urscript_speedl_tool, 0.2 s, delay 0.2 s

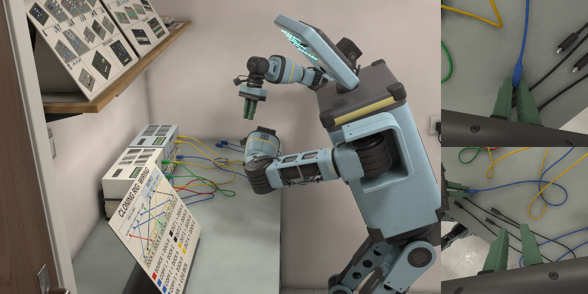R 81 677 2005, -22 95 -20, -67 0 74, 18. L 87 871 1818, -20 94 28, 82 0 57, 9. Base. Camera 900, -2 37 93, 100 5 0

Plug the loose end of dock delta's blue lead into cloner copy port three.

speedl(in_tool([0.078, -0.064, 0.023, 0.07, 0.10, 0.20]), a=5) # right
rq_move(209) # right
speedl(in_tool([0.015, -0.077, -0.138, -0.18, 0.20, 0.69]), a=5) # left
rq_move(238) # left
set_base([0.000, 0.000, 0.00])
